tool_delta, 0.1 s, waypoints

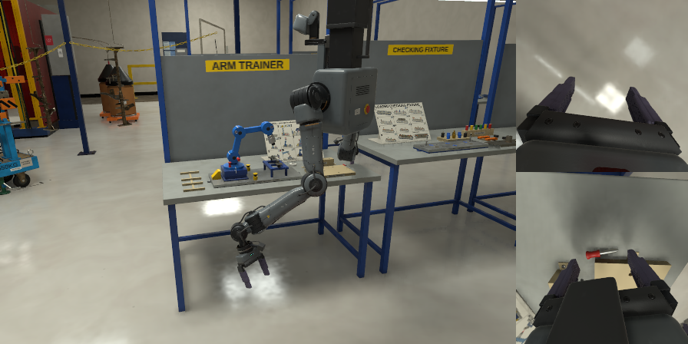R 571 646 2205, 0 100 1, 47 1 -88, 91. L -16 861 1232, 35 91 -24, -71 8 -70, 94. Base. Camera 1456, 0 31 95, 100 2 0

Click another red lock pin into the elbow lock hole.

R501501504500500500500 L500501500500500499500 B500499500
